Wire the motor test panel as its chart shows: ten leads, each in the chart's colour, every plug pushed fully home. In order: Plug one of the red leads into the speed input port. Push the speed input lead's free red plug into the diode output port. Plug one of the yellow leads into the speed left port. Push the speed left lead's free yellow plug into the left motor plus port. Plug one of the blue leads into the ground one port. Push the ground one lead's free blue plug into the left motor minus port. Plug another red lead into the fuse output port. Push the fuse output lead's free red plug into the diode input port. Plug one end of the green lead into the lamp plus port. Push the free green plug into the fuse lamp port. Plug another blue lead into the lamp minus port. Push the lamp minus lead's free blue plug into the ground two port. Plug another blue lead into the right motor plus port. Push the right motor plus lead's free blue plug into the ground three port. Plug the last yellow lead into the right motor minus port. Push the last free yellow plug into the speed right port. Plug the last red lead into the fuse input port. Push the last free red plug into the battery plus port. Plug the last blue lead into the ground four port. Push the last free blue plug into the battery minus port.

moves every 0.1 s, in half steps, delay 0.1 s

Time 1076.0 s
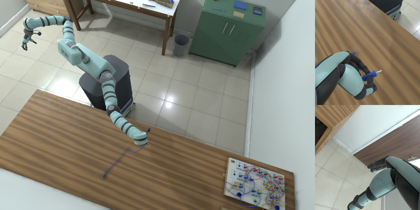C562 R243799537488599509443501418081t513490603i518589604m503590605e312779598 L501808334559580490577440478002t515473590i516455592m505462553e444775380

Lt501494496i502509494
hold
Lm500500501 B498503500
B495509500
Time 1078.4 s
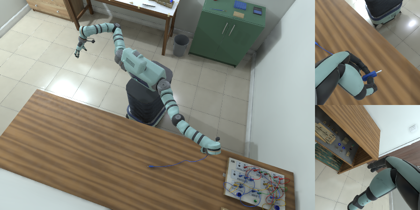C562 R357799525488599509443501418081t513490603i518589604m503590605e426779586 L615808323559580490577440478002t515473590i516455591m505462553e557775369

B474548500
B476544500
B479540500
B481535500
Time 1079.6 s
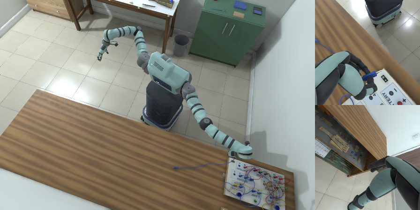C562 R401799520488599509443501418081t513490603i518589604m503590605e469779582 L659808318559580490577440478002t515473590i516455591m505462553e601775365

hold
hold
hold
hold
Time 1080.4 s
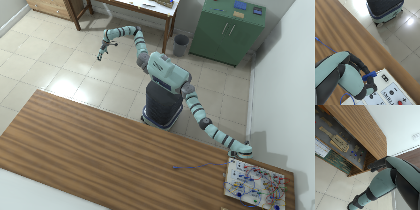C562 R401799521488599509443501418081t513490603i518589604m503590605e470779582 L659808318559580489578440482002t515473590i516455591m505462553e601775365

L517496462461472503500
L518498460457470506500t500491495i503511493
L516500460455470506500t500489494i503513491
L516502460454470508500t501487492i504515489
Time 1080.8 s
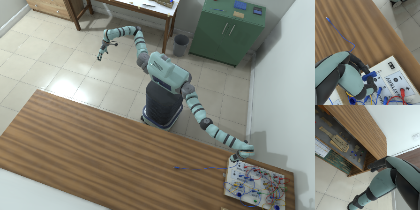C562 R401799521488599509443501418081t513490603i518589604m503590605e469779582 L662808309561577481579441513002t515473590i516455591m505462553e603777365

L516504460454470510500t501485491i504517488
L515508462456472512500t502483490i504518486
L515512464456474514500t502482489i505519485
L515514466453474516500t503478486i505522483
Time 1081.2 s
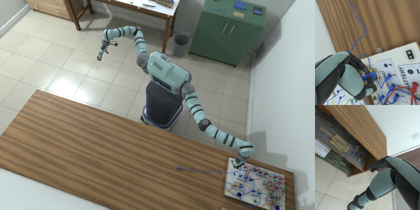C562 R401799521488599509443501418081t513490603i518589604m503590605e469779582 L665810300561573470576457549002t514473590i516455591m505462553e601779364

L512518469455476518500
L509520477459480519500
L508520483466484515500
L505518491476488511500t503479486i505520483
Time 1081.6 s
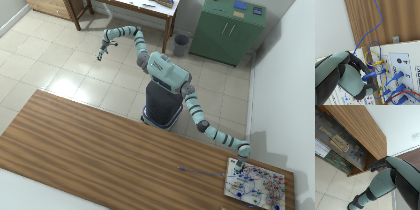C562 R401799521488599509443501418081t513490603i518589604m503590605e469779582 L668814292558569457569487572002t514473591i516456592m505462553e599782363

L503516496487494506500t502481488i504519486
L502508498t502486491i503515489m500500499
L502500502t501490494i502512493
hold
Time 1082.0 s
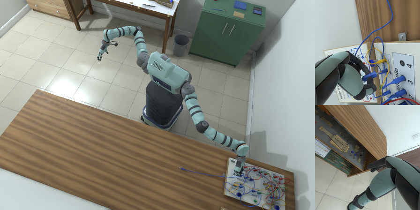C562 R401799521488599509443501418081t513490603i518589604m503590605e469779582 L669818290557567452565500576002t514473591i516456592m505462552e598784362

hold
hold
hold
L500496500
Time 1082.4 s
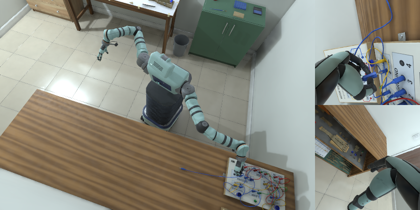C562 R401799521488599509443501418081t513490603i518589604m503590605e469779582 L669818290557567452565500576002t514474591i516456593m505462552e598784362

hold
L500494502
hold
L500496502
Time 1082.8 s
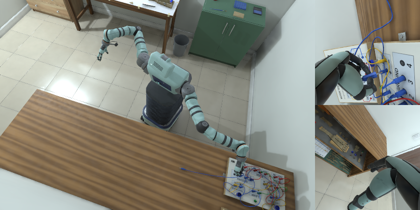C562 R401799521488599509443501418081t513490603i518589604m503590605e469779582 L669818290557567452565500576002t514474591i516456593m505462552e598784362

hold
L499506506495500503500
L497522510488500511500
L496534512486500512500
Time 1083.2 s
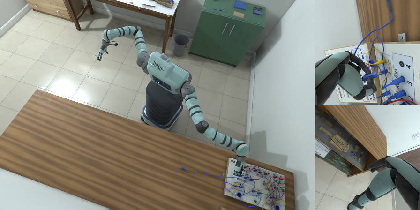C562 R401799521488599509443501418081t513490603i518589604m503590605e469779582 L669819291555567450565503576002t514474591i516456593m505462552e598784362

L499542508t503488493i502513491m500500501
L499540504497500504500t503485492i503515490
L502532502t503486492i503514490
L502522498t502489494i502511492
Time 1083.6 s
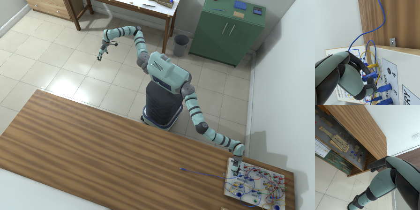C562 R401799521488599509443501418081t513490603i518589604m503590605e469779582 L668828291552567446565511576002t514474591i516456593m505462552e598788362

L503510494
L501506492
L501506492
L501504496
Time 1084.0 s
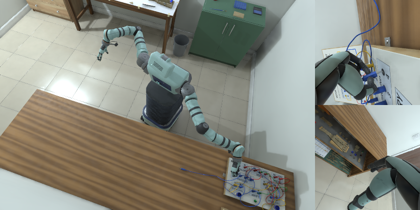C562 R401799521488599509443501418081t513490603i518589604m503590605e469779582 L668832290552567447564510576002t515474590i516455593m505462553e600790363

L497502504
L495502507t502488494i502513492
L497504508t502486493i502515490
L499506506t503484491i503517488
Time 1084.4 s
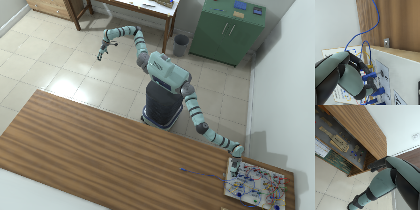C562 R400800521489599509443501418081t513490603i518589604m503590605e469779582 L668832290552567446564511576002t514474590i516455593m505462553e600791362

Lt503482489i504519485
Lt504480487i505520483
Lt504478486i505522481
L502504500
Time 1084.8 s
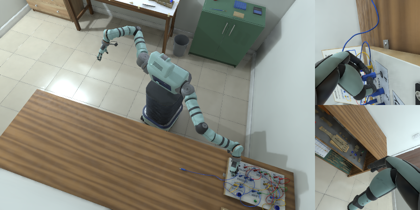C562 R400800521489599509443501418081t513490603i518589604m503590605e469779582 L667833291552567446565511576002t514473590i516455593m505462553e599791362

Lt505478486i506522482
L502500500
L504492501
L504482501
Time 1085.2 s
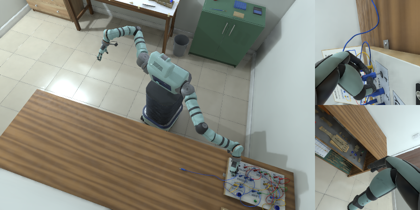C562 R400800521489599509443501418081t513490603i518589604m503590605e469779582 L667832290552567447565510576002t514473591i515455593m505462553e599791362

L502472502t503480486i505521482
L499474504t502483490i504517487m500500499
L500484502t502488493i503514490
Lt502490494i503512492
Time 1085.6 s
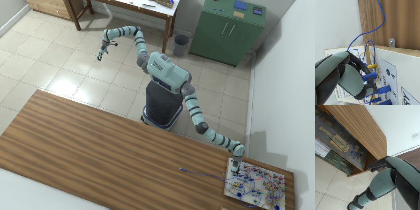C562 R401799521488599509443501418081t513490603i518589604m503590605e470779582 L668828290552567447564510576002t515473591i516455593m505462552e598788362

hold
hold
hold
hold
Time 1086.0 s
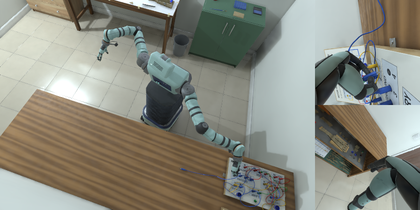C562 R401799521488599509443501418081t513490603i518589604m503590605e469779582 L668828290552567447564510576002t516474590i516455593m505462552e599788362

hold
L501500506507500493500
L501504510512500488500
L501506506509500491500
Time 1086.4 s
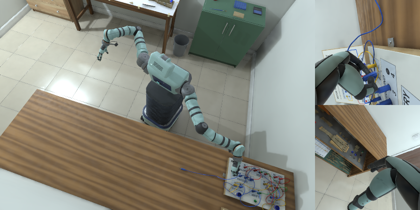C562 R401799521488599509443501418081t513490603i518589604m503590605e469779582 L668829291554567449565506576002t516474590i516455593m505462552e598788362

L500508500505500497500
L503508496502500498500
L503506494
L503506492
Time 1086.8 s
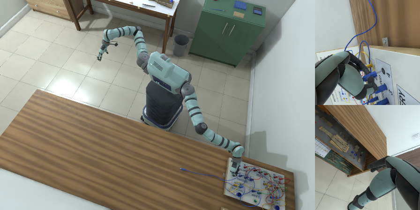C562 R401799521488599509443501418081t513490603i518589604m503590605e469779582 L668831291556567451565501576002t516474590i516455593m505462552e597790362

L501506492
L500504500
L497502506t500489495i503512492m500500501
L495502507
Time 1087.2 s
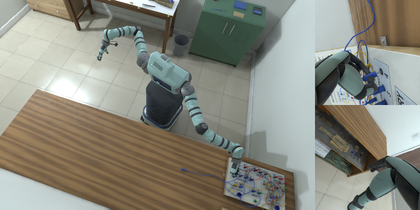C562 R401799521488599509443501418081t513490603i518589604m503590605e469779582 L669833290556567451565501576002t516474590i516455593m505462552e599791362

L497502506
Lt501488494i503513491
Lt502486493i504515489
L502500502t502484491i504517487
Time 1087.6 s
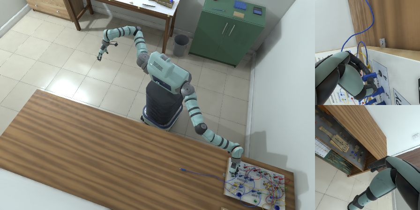C562 R401800521488599509443501418081t513490603i518589604m503590605e469779582 L668833290556567451565501576002t515474590i516455593m505462552e598791362

Lt503482490i505519485
Lt503479487i505521482
L503504505t503478486i506522481
L503508506
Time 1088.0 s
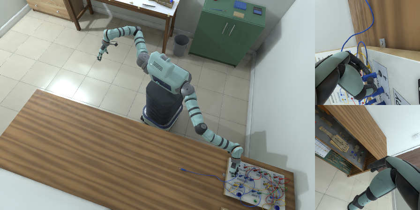C562 R401800521488599509443501418081t513490603i518589604m503590605e469779582 L668834290556567451565501576002t514474590i516455593m505462552e598791362

L505510505i506522480
L505512505
L507516505
L508518503
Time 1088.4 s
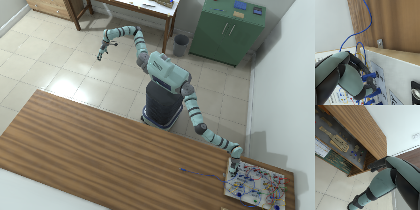C562 R400800521489599509443501418081t513490603i518589604m503590605e470779582 L668835291556566451565501576002t513473590i515454593m505462553e598792362

L510520503
L510520503
hold
L508512501
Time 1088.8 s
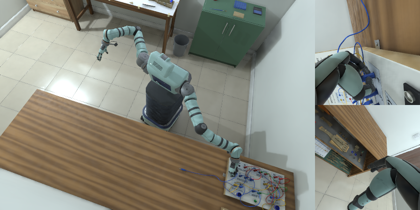C562 R400800521489599509443501418081t513490603i518589604m503590605e469779582 L668837291556567451565501576001t512472590i515454593m505462553e599794362

L506506503
L506500503e500492500
hold
hold
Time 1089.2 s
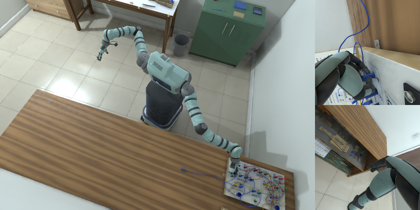C562 R400800521489599509443501418081t513490603i518589604m503590605e469779582 L668837291556567451565501576001t512472590i515454593m505462553e598793362

hold
L504498503t503489494i503514491
L501496504t499500500i500501500
Lt500501500i500499500
Lt500502500i500498500
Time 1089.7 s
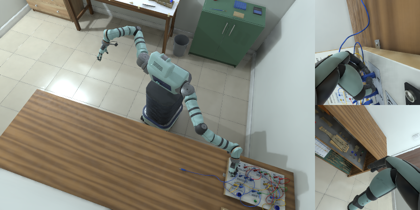C562 R401799521488599509443501418081t513490603i518589604m503590605e470779582 L668836291556567451565501576002t512473590i515453594m505462553e598792362

Lt500502499i500498499
L500494502t500503499i500498499
L491478507t500508501i499490498m500501504
L480458515t501506501i499490498m500502506
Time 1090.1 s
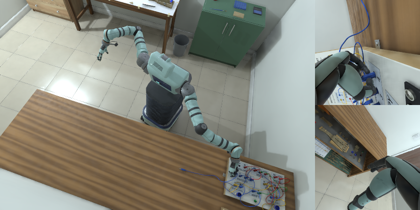C562 R401799521488599509443501418081t513490603i518589604m503590605e469779582 L668836291556567451565501576007t512476589i515450593m505462553e598792362

L458436522503498505500t502503501i499493499m500502506
L438420526511496512500t502499500m500500505
L420416523519492523500i500501500m500500504
L409422518526490534500i500501500
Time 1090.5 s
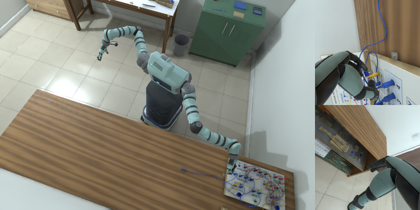C562 R401799521488599509443501418081t513490603i518589604m503590605e470779582 L656822296553573456563501578014t514480590i514441592m505464560e587783361

L406434511531488541500m500500502
L404450505532486543500
L407464499532488545500
L408476495530488547500
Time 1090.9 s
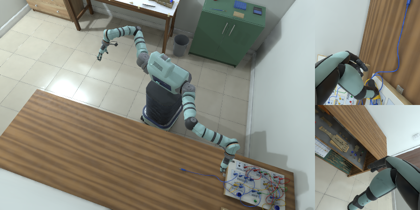C562 R401799521488599509443501418081t513490603i518589604m503590605e470779582 L634810298531593479555501583013t514479590i514442592m505464562e576771362

L410488495528486546500
L414496494528488546500
L414506492526488548500
L418516493525488550500
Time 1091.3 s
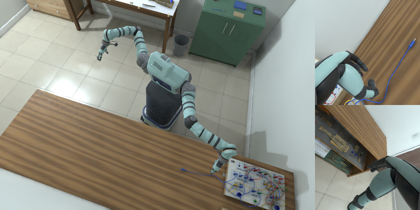C562 R400799521488599509443501418081t513490603i518589604m503590605e470779582 L613808297497600502546500589013t514479590i514442592m505464562e574768363

L420528493523488550500
L422540493521486549500
L426556494519486551500
L432570495517488551500
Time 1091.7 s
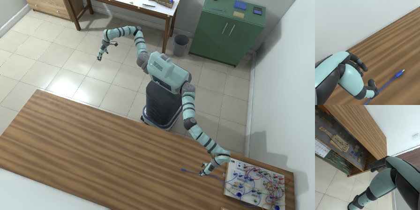C562 R401799521488599509443501418081t513490603i518589604m503590605e470779582 L594816296460590516537500593013t514479590i514442592m505464562e574772362

L448578499514490542500e503548492
L464578501512492532500
L479560503506496517500e499550496
L490538503501498506500e492544499
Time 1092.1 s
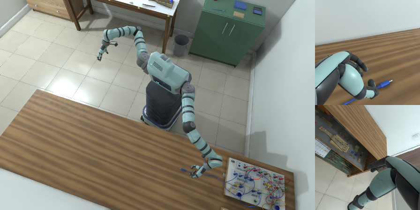C562 R401799521488599509443501418081t513490603i518589604m503590605e470779582 L582833295435573521531499595013t514479590i514442592m505464562e574783360

L495518503e494528499
hold
L502498502
hold
hold
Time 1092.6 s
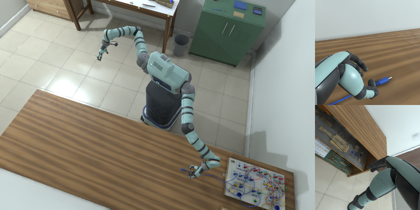C562 R401799521488599509443501418081t513490603i518589604m503590605e470779582 L581837295434572521530500595013t514479590i514442592m505464562e573789360

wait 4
L482512510500494500500
L463528517500488500500
L459528517
L466522511500498500500e465518507
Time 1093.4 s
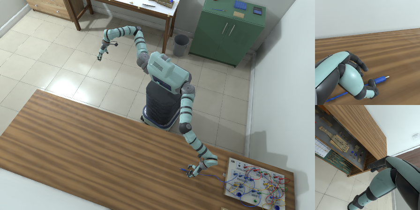C562 R401799521488599509443501418081t513490603i518589604m503590605e470779582 L577840297433572518526500597013t514479590i514442592m505464562e567789361

L477520509e473526506
L487516506e483526506
L494512503
L498508502
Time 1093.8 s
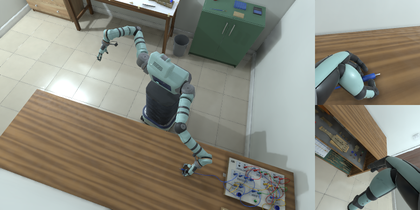C562 R400799521488599509443501418081t513490603i518589604m503590605e470779582 L571845299433572517525500597013t514479590i514442592m505464562e561793362

hold
L500504502
Lm499499503
hold
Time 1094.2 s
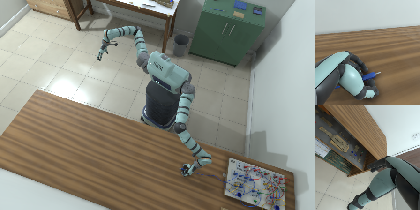C562 R401800521488599509443501418081t513490603i518589604m503590605e469779582 L571846299433572517525500597013t514479590i514442592m506464560e560794363

hold
Lm500499504
hold
Lt500498500i500503500m500500503
